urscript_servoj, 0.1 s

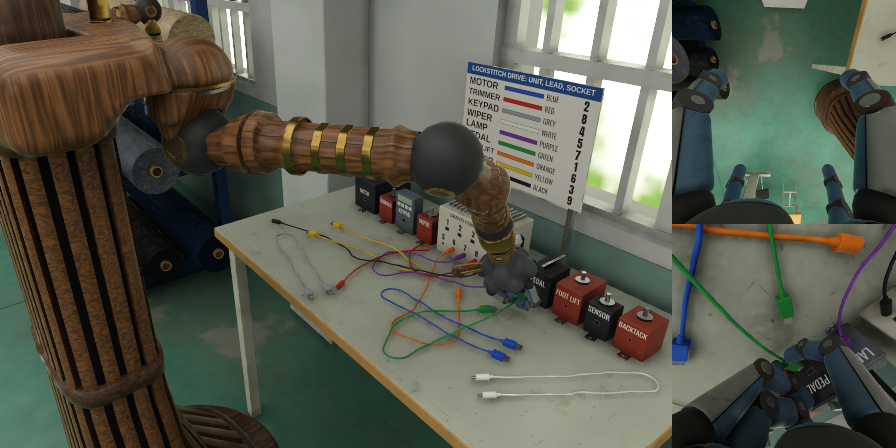R joints 69 96 -127 99 67 -32 49, 706 -541 840, 44 -3 -90, 90 -5 44, 0, tips 0 33 125, 14 0 168, 0 -29 68, -14 0 167. L joints 107 95 -76 115 100 -100 142, 400 649 1162, 0 0 -100, 67 -74 0, 195, tips 0 110 179, 110 0 179, 0 -110 179, -110 0 179. Torso joints 342. Base. Camera -351 -1149 1640, 57 69 -45, 77 -64 -2
servoj([1.2109, 1.6825, -2.2120, 1.7295, 1.1614, -0.5648, 0.8526]) # right
rq_move(255) # right
set_thumb([0.000, 0.033, 0.125]) # right
set_index([0.014, 0.000, 0.168]) # right
set_middle([0.000, -0.029, 0.068]) # right
set_ring([-0.014, 0.000, 0.167]) # right
servoj([1.8654, 1.6523, -1.3336, 2.0105, 1.7507, -1.7446, 2.4778]) # left
rq_move(0) # left
set_thumb([0.000, 0.110, 0.179]) # left
set_index([0.110, 0.000, 0.179]) # left
set_middle([0.000, -0.110, 0.179]) # left
set_ring([-0.110, 0.000, 0.179]) # left
set_torso([0.342])
set_base([0.000, 0.000, 0.0000])

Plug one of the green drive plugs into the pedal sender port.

servoj([1.2036, 1.6810, -2.2103, 1.7188, 1.1713, -0.5652, 0.8448]) # right
set_thumb([0.000, 0.033, 0.123]) # right
set_index([-0.001, 0.000, 0.157]) # right
set_middle([0.001, -0.024, 0.054]) # right
set_ring([0.001, 0.000, 0.157]) # right
set_base([0.000, 0.000, 0.0001])
